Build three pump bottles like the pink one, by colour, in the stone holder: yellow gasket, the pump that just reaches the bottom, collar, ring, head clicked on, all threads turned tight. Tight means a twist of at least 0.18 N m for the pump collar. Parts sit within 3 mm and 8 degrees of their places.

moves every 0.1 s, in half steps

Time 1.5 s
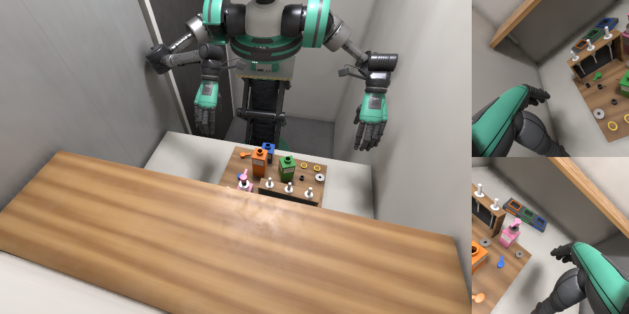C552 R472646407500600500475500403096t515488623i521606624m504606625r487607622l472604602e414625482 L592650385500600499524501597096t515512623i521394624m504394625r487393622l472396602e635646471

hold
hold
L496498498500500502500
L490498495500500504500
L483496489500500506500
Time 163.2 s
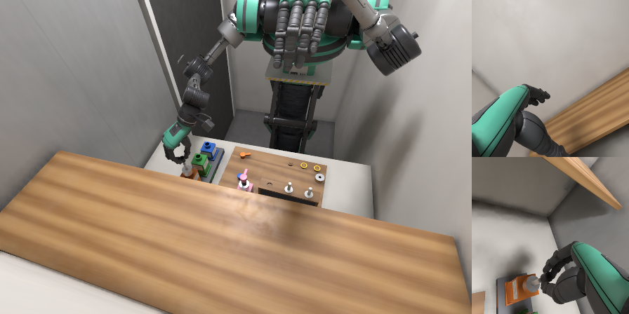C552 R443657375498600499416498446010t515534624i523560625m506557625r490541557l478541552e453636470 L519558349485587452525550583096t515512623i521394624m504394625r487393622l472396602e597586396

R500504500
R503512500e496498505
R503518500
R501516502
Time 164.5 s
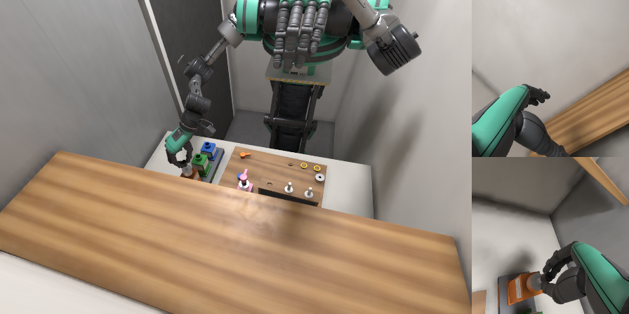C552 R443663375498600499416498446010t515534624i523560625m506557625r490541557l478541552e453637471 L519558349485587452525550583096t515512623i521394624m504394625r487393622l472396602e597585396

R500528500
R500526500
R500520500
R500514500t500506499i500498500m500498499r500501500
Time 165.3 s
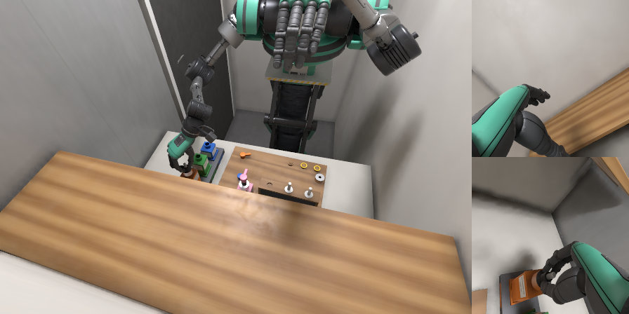C552 R443669375498600499416498446013t515532625i524561625m506559626r490541558l478541552e454639472 L519558349485587452525550583096t515512623i521394624m504394625r487393622l472396602e597585396

Rt500498500i500503500m500503500
Rt500495500i500505500m500507500r500500501l500500501
Rt500496500r500500502
Ri500502500r500499506l501497503
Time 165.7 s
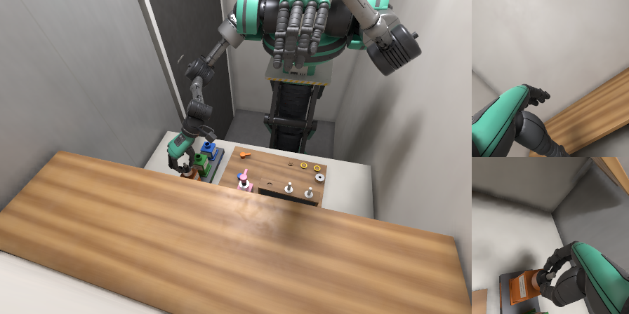C552 R443669375498600499416498446023t515528625i524566625m506565626r490541559l478541553e454639472 L519558349485587452525550583096t515512623i521394624m504394625r487393622l472396602e597585396

Rl501498505
R501496502
R501474502r500500502
R503450500t500498500i500502500m500502500r500500502l500500502
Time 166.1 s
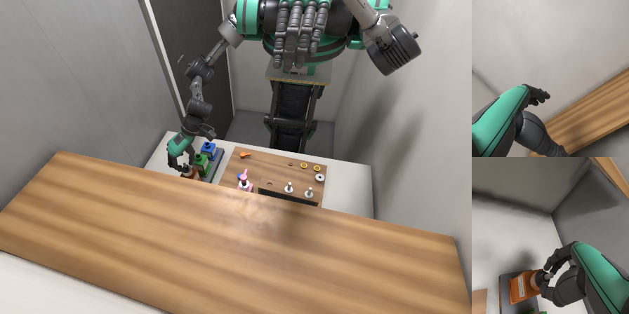C552 R443666375498600499416498446024t515527625i524566625m506566626r490540564l479539558e453638472 L519558349485587452525550583096t515512623i521394624m504394625r487393622l472396602e597586396

R514430502500496500500t500495500i500505500m500505500r500500502
R533428506500490500500t500495500i500505500
R562464512500478500500l500500501
R586508518500470500500
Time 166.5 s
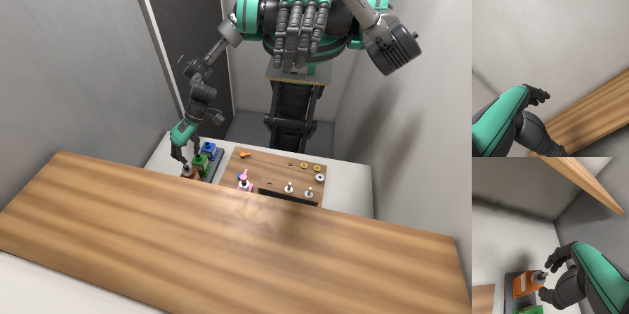C552 R452656376498600498422497437033t515523625i524571625m507571626r490540566l479539559e453636471 L519558349485587452525550583096t515512623i521394624m504394625r487393622l472396602e597585396

R598536521502466499500e501520526
R600538520502464499500e503518522
R600538520502464499500e507518520
R602538519500466497500
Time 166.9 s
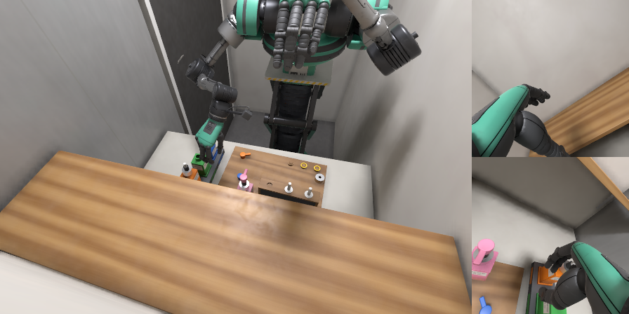C552 R473664381498600499440498420034t515523625i524571625m507571626r490540566l479539560e454640475 L519558349485587452525550583096t515512623i521394624m504394625r487393622l472396602e597585396

R600536520499466498500
R600536520500466500500
R600538520502464499500
R600538520502464499500
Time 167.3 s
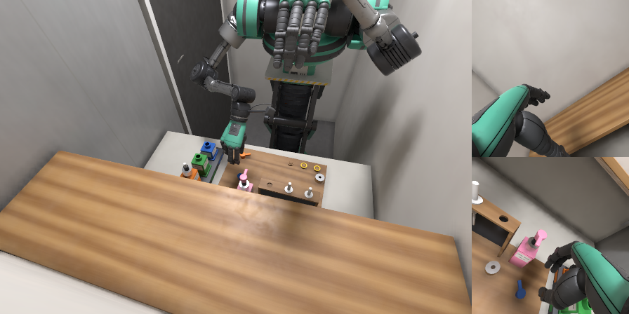C552 R491671384499600499459498409034t515523625i524571625m507571626r490540566l479539560e457645477 L519558349485587452525550583096t515512623i521394624m504394625r487393622l472396602e597585396

R600538520502466499500
R600536520500466500500
R601536522499464498500e520516493
R601536522500464497500e523516491
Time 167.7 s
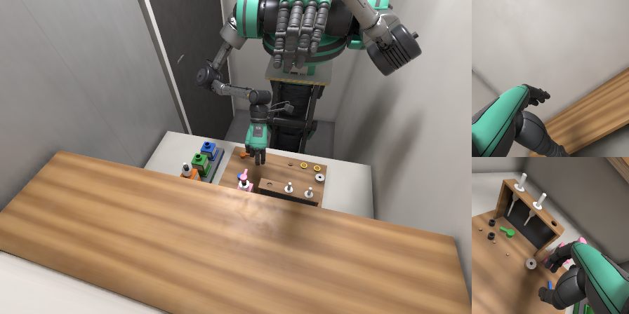C552 R514680389499600499486499401034t515523625i524571625m507571626r490540566l479539560e462649477 L519558349485587452525550583096t515512623i521394624m504394625r487393622l472396602e597585396

R600538520502466499500e528518488
R600538520500466500500
R600536520500466500500
R600536520502464499500
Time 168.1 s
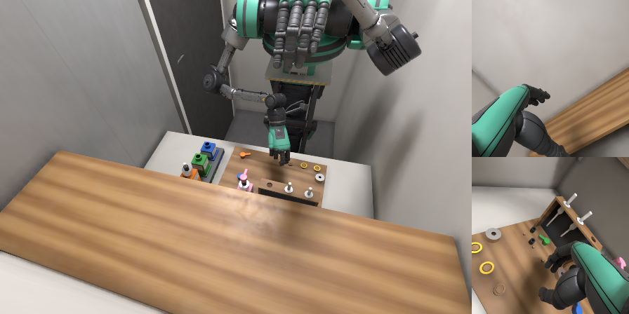C552 R535688393499600500511500401034t515523625i524571625m507571626r490540566l479539560e468653474 L519558349485587452525550583096t515512623i521394624m504394625r487393622l472396602e597585396

R599536518502464499500
R597538519500466500500
R589542518499470498500
R574548514499474498500
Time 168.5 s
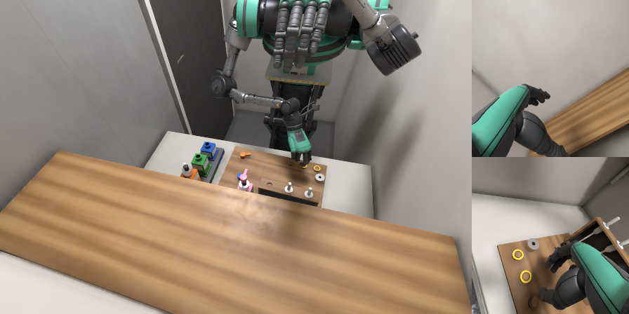C552 R554696397499600500534500406034t515523625i524571625m507571626r490540566l479539560e477656470 L519558349485587452525550583096t515512623i521394624m504394625r487393622l472396602e597585396

R546550509500484500500
R518546504500494500500e508504501
R504528502
hold
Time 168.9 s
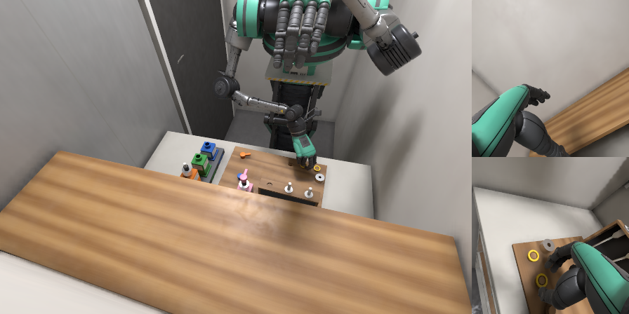C552 R558704398499600500538500408034t515523625i524571625m507571626r490540566l479539560e480658470 L519558349485587452525550583096t515512623i521394624m504394625r487393622l472396602e597585396

hold
hold
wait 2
R500508500
R500518500
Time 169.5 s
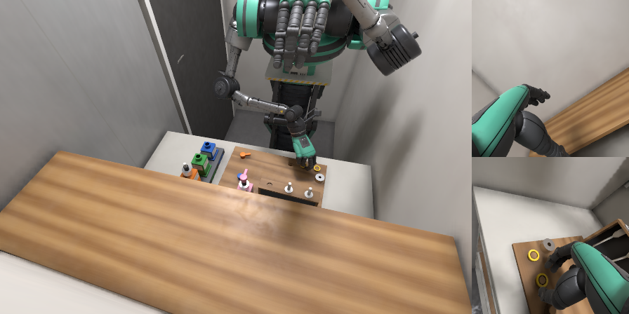C552 R558705398499600500538500408034t515523625i524571625m507571626r490540566l479539560e480658470 L519558349485587452525550583096t515512623i521394624m504394625r487393622l472396602e597585396

R500522500
R500520500
R498516501
R500512500
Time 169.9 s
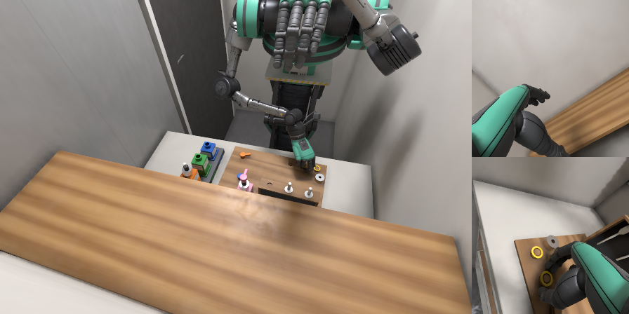C552 R558709398499600500538500408034t515523625i524571625m507571626r490540566l479539560e481658471 L519558349485587452525550583096t515512623i521394624m504394625r487393622l472396602e597585396

R500506500
hold
hold
Rt500507500i500495500m500494500
hold
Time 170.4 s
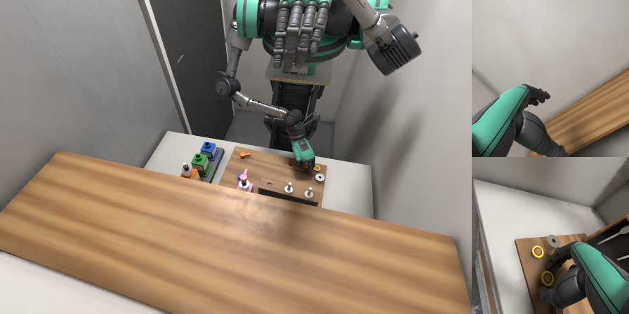C552 R558710397499600500538500408032t515523625i524570625m506570626r490540566l479539560e481659471 L519558349485587452525550583096t515512623i521394624m504394625r487393622l472396602e597585396

Rm500494500
Rt500505500i500495500m500494500
Rt500500499i500495500m500494499
Ri500495500m500499499
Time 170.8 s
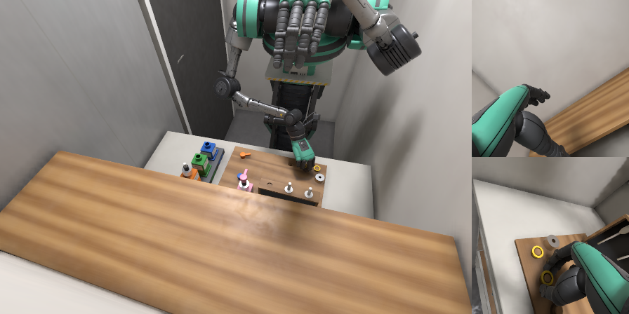C552 R558710397499600500538500408021t515527625i524564626m507563626r490540566l479539560e481659471 L519558349485587452525550583096t515512623i521394624m504394625r487393622l472396602e597585396

Rt500506499i500500499m500498499
Rt501511498i499500499m500497499r500500497l501501498
R500498500t501510498
R500492500t501507499i499498500r500500497l501500497
